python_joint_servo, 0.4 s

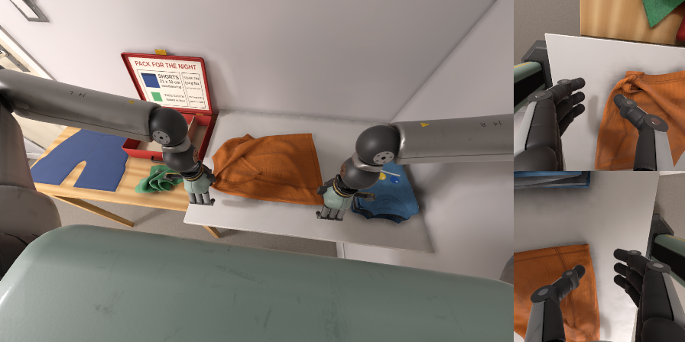R joints 98 44 -117 136 -71 -13 -2, 356 -196 71, 4 -1 -100, -100 -1 -4, 43, tips 0 -31 145, 23 30 147, 0 30 147, -23 30 147. L joints 99 49 -118 138 -70 -15 -4, 355 211 75, 6 -2 -100, 100 2 6, 44, tips 0 31 145, 23 -30 147, 0 -30 147, -23 -30 147. Torso joints 740. Base. Camera 121 8 650, 50 6 -86, 12 -99 0
right.servo_j([1.710, 0.773, -2.039, 2.369, -1.243, -0.231, -0.042])
right.gripper.move(0.043)
right.move_thumb(0.000, -0.031, 0.145)
right.move_index(0.023, 0.030, 0.147)
right.move_middle(0.000, 0.030, 0.147)
right.move_ring(-0.023, 0.030, 0.147)
left.servo_j([1.726, 0.859, -2.052, 2.402, -1.225, -0.255, -0.074])
left.gripper.move(0.044)
left.move_thumb(0.000, 0.031, 0.145)
left.move_index(0.023, -0.030, 0.147)
left.move_middle(0.000, -0.030, 0.147)
left.move_ring(-0.023, -0.030, 0.147)
torso.move(0.740)
base.move(0.000, 0.000, 0.000)

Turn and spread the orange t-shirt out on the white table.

right.servo_j([1.904, 0.745, -2.027, 2.237, -1.257, 0.050, -0.141])
right.gripper.move(0.049)
right.move_thumb(0.000, -0.035, 0.145)
right.move_index(0.023, 0.033, 0.147)
right.move_middle(0.000, 0.033, 0.147)
right.move_ring(-0.023, 0.033, 0.147)
left.servo_j([1.902, 0.829, -2.007, 2.271, -1.273, 0.027, -0.155])
left.gripper.move(0.048)
left.move_thumb(0.000, 0.034, 0.145)
left.move_index(0.023, -0.032, 0.147)
left.move_middle(0.000, -0.032, 0.147)
left.move_ring(-0.023, -0.033, 0.147)
